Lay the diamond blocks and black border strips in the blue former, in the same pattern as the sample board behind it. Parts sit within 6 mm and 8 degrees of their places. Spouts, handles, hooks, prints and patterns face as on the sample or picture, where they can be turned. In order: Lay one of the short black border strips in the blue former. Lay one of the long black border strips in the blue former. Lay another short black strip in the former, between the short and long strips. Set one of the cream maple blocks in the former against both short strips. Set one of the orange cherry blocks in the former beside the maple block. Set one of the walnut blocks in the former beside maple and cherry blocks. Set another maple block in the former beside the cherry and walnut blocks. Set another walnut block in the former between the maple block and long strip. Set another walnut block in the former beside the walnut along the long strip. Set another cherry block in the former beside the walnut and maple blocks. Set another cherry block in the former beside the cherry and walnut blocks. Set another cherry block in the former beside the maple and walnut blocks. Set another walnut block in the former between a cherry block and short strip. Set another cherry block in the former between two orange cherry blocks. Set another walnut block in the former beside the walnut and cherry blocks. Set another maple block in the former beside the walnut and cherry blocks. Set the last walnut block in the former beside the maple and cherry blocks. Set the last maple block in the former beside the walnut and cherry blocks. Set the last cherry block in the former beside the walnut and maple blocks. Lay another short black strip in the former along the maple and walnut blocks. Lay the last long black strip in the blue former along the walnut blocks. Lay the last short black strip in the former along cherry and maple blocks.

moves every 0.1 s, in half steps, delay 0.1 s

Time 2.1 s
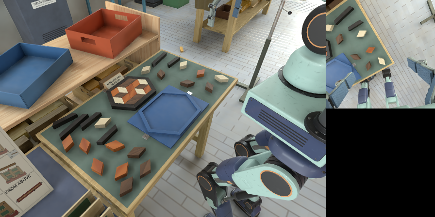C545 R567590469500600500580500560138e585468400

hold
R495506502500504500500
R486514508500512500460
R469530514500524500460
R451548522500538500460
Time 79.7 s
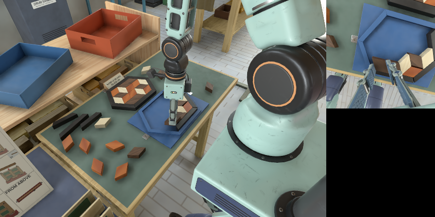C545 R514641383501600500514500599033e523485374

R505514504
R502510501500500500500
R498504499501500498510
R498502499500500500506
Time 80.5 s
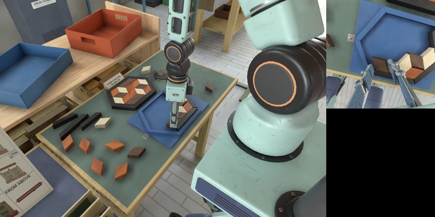C545 R515644384500600500514500599043e522487375

hold
hold
R496490499
R489482494500502500510
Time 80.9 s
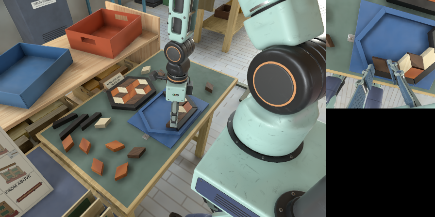C545 R515644384500600500514500599039e523486375

R473478486500508500500
R451478477500512500500
R427486466499516497500
R407496458499522497500
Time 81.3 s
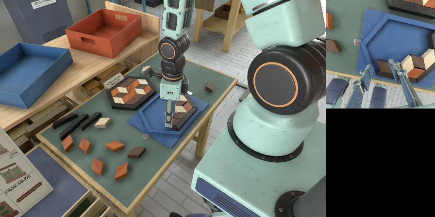C545 R507639380500600500520500598049e518483368

R394502451500524500500
R389502449500526500500
R387500449500526500500
R391500450499526502500
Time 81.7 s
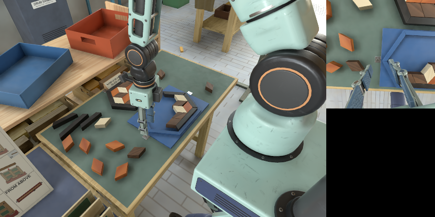C545 R484639370501600500538499593049e503485355

R404500455499522502500
R422500464499518502500
R445500475499512502500
R469500486500508500500
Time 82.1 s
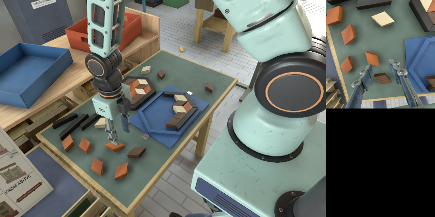C545 R464639361500600500552500585049e495488346

R485500494
hold
hold
hold
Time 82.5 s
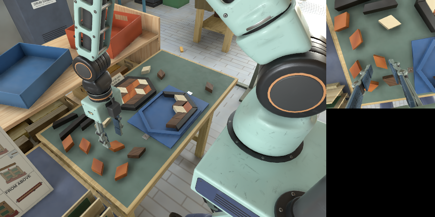C545 R462639359500600500554500584049e494488345

hold
R500510500
R500522500
R500530500
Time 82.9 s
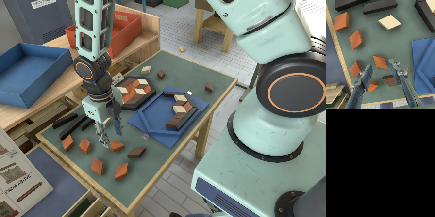C545 R462640359500600500554500584049e493490346

R501530498
R501524498
R500516500
R499508502499500502500
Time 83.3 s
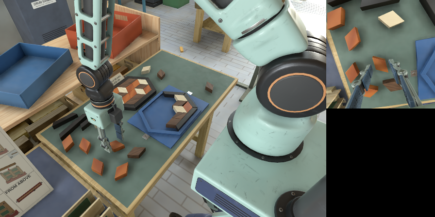C545 R462646359500600500554500584049e490494347

R500502500
hold
R501500498500500500481
R500500500
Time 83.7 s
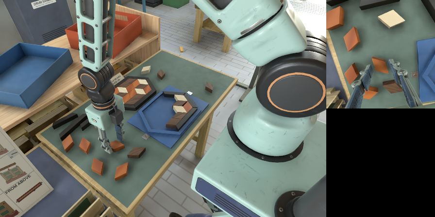C545 R462647359500600500554500584049e490494348

hold
hold
hold
hold
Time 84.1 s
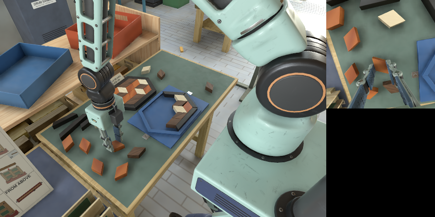C545 R462647359500600500554500584033e490494348

R500500500500500500496
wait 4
R500490500
R502478501500498500500
R507462505500494500500
R517452513500486500500
R535456526500470500500
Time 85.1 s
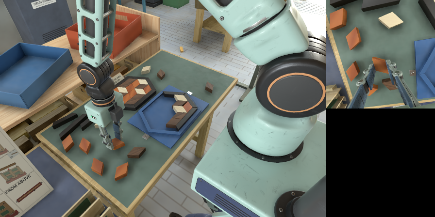C545 R463641360499600500551500586033e495488347

R555470540500454500500
R575486556500436500500
R590496568500426500500
R596500573500418500500
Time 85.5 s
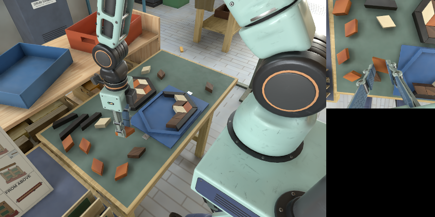C545 R476635370500600500514500599033e508483359

R598500574502416501500
R599502572502416501500
R597504571500420500500
R588508566500428500500
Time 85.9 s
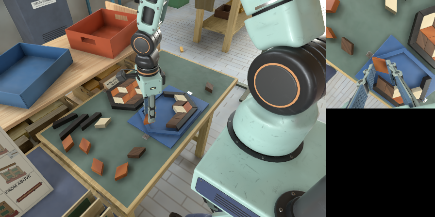C545 R498636386500600500453500588033e527483374

R570510552502442501500
R547510535503458499500
R528506523503476499500
R513502511501488498500
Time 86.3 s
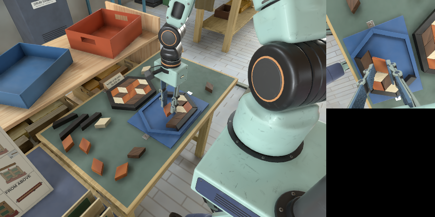C545 R512638396500600500423500564033e538485381

R505500504500496500500
hold
hold
R501506498
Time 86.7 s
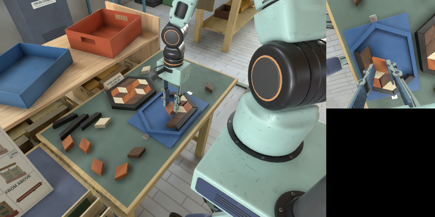C545 R513638397500600500421500561033e539485381

R503510499
R503514499
R501514498
R504512501
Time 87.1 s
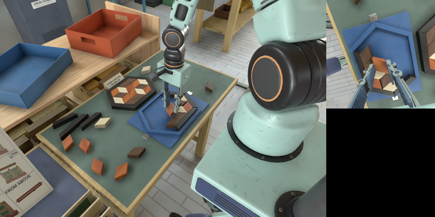C545 R513640396500600500421500561033e537487382

R505510504
R506512502
R504514500
R503510499
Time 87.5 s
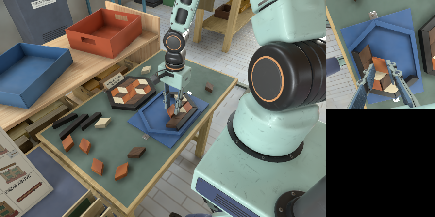C545 R514643397500600500421500561033e535489384

R498504499500500500510
R498500499500500500506
hold
hold
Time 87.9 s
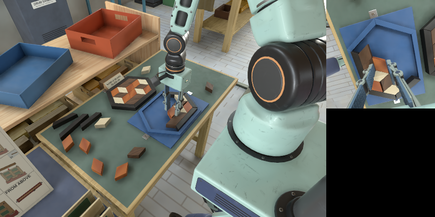C545 R514644397500600500421500561039e535489384

hold
hold
R498496499
R496492494500502500511
R486484480500504500500
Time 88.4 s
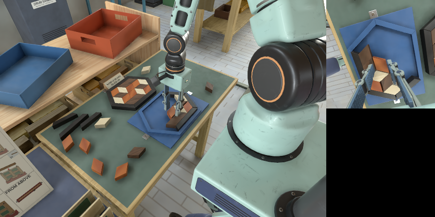C545 R514643397500600500421500562039e535489383

R473478460500508500500
R454480435500512500500
R441488413500516500500
R431494399498520499500
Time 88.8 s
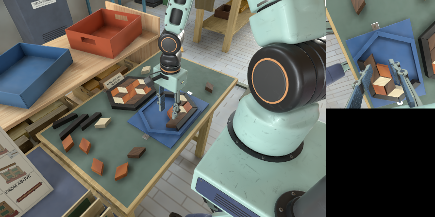C545 R507639386500600500426500567050e524484373

R427498393498522499500
R425500393498522499500
R424502390501522498500
R424500390500520500500
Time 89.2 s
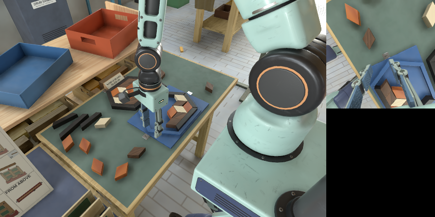C545 R490639363500600500438500579050e505483355

R425500393498520499500
R437500408498518499500
R447500424500514500500
R462500447499510502500
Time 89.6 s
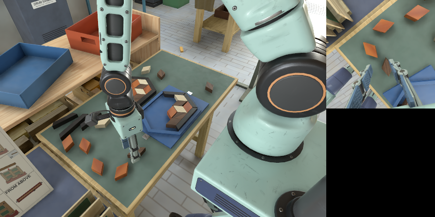C545 R475639341500600501450500587050e496484338

R478502468497506501500
R490502488
R497500497
hold
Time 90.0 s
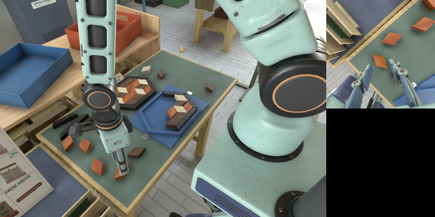C545 R470639335500600500454500589050e495484336

hold
hold
hold
R500510500
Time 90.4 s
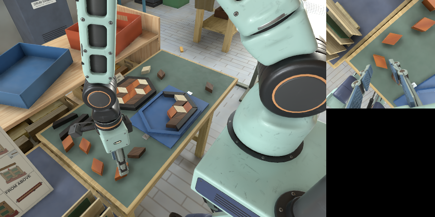C545 R470639335500600500454500589050e495484336

R501522498
R499530497500498500500
R498532499
R497524501
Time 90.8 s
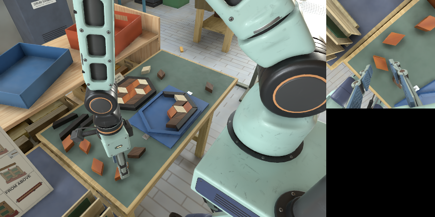C545 R470645335500600500453500588050e490489335

R500516500
hold
hold
R500500500
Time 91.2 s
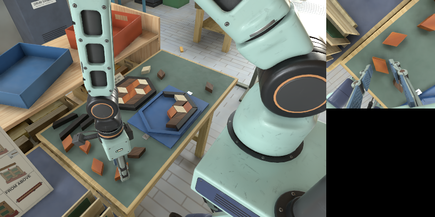C545 R470647335500600500453500588050e488491335

R500500500500500500480
hold
hold
hold
hold
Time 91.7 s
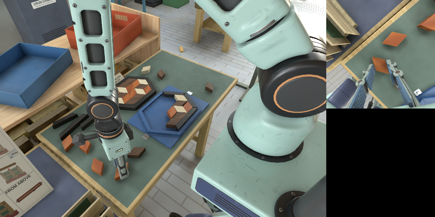C545 R470647335500600500453500588033e488491335

hold
R500500500500500500496
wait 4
R500490500
R501478503
R506462507500498500500
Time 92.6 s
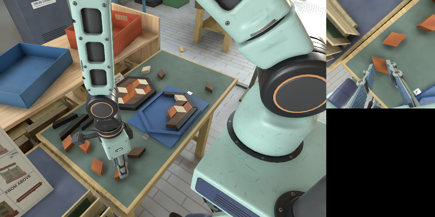C545 R470644335500600500453500588033e490489335

R511452515500496500500
R523458534500492500500
R539472555500488500500
R553486580500482500500
